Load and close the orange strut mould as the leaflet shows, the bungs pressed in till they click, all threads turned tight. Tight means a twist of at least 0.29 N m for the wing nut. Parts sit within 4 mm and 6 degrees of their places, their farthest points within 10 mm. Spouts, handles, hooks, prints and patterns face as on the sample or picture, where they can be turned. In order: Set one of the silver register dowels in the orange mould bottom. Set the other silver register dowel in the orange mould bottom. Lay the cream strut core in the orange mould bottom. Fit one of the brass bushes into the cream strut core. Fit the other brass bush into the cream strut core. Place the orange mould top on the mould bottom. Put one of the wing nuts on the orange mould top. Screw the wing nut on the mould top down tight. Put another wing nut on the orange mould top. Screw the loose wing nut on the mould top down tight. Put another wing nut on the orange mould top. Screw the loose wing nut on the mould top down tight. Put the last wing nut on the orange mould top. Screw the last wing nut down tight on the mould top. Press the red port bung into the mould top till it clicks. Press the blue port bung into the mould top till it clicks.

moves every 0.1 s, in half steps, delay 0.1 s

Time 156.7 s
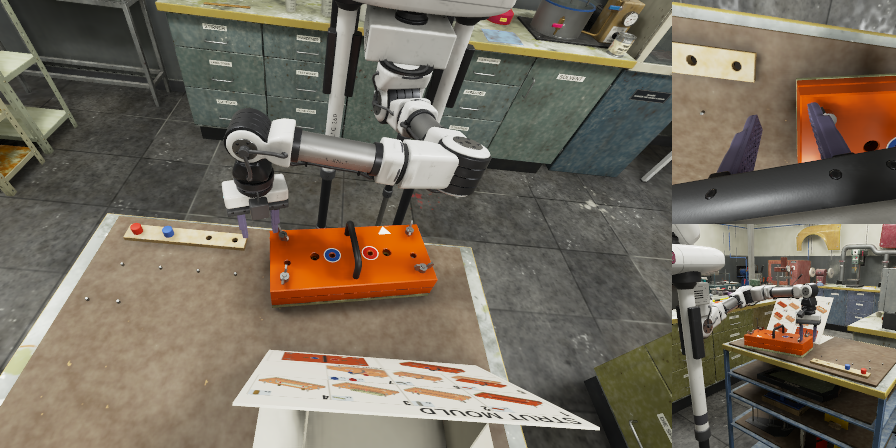C549 R472633361499600499595501532049e561586367

R538502499502488501500
R537502489500488500500
R530502479500490500500
R521500462501490498500
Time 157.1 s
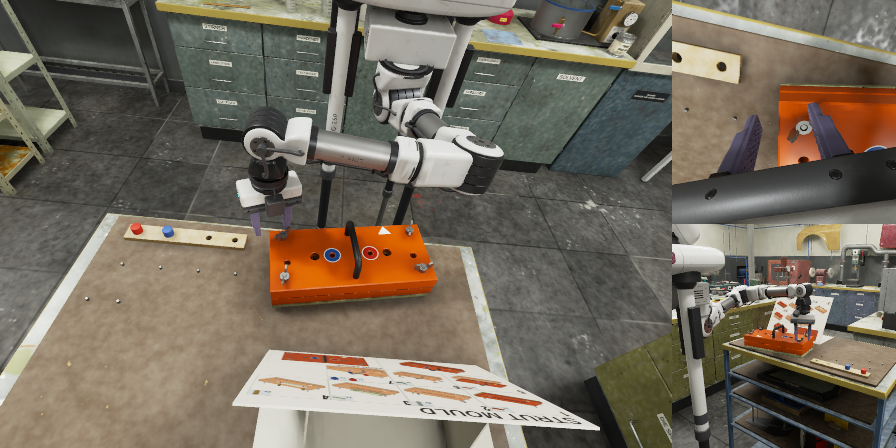C549 R478633362499600499592501539049e568586369

R514500445501488498500
R503500445500488500500
R489502459500490500500
R475500479500490500500
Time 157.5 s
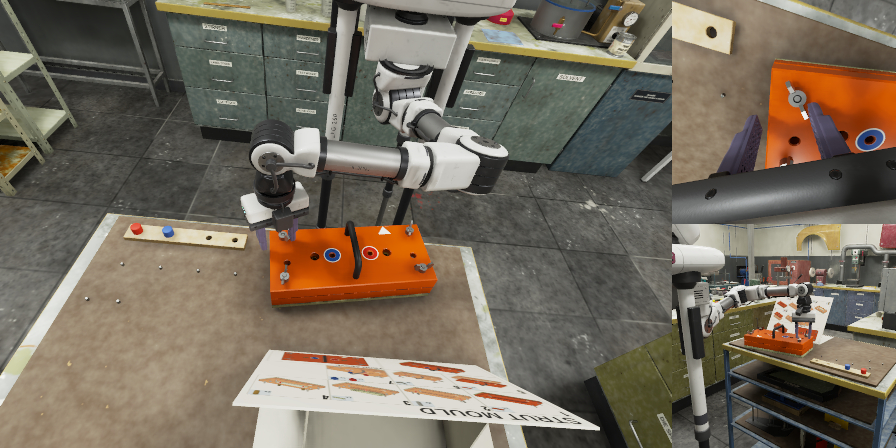C549 R481633353499600500589501546050e569587369

R465500489498490499500
R463500502497490501500
R468500511499490502500
R477500529499488502500
